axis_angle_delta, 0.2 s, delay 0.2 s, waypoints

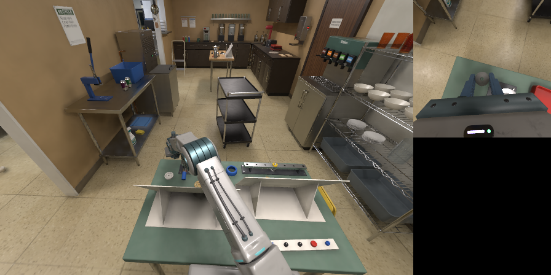R 730 392 94, 47 20 -86, 36 -93 -2, 31. Base. Camera 10 155 795, 79 4 -61, 5 -100 0

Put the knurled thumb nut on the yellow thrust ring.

position: 1.0 -5.6 2.0; rotation: -0.02 0.17 -0.99 2.8; gripper: 0.0
base: 0.0 0.0 0.0
